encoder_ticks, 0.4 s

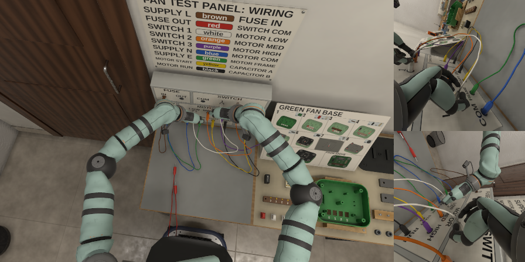R joints 84 38 -56 70 106 -64 -39, 656 -40 229, 50 0 -87, 0 100 0, 7, tips 15 25 91, 15 54 92, 6 37 59. L joints 84 38 -75 60 125 -52 -56, 658 67 125, 38 0 -93, 0 100 0, 7, tips 15 -26 90, 15 -54 91, 5 -37 60. Torso joints 242. Base. Camera 222 -11 1146, 35 5 -93, 14 -99 0
3006,2484,1409,2844,3255,1319,1609,7,15,25,91,15,54,92,6,37,59,3008,2480,1190,2729,3468,1459,1409,7,15,-26,90,15,-54,91,5,-37,60,242,0,0,2048

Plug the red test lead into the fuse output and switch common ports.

3008,2544,1400,2983,3233,1314,1715,10,15,23,91,15,56,92,6,36,62,3028,2559,1161,2886,3410,1501,1511,10,14,-23,91,14,-55,91,5,-37,62,242,0,0,2048
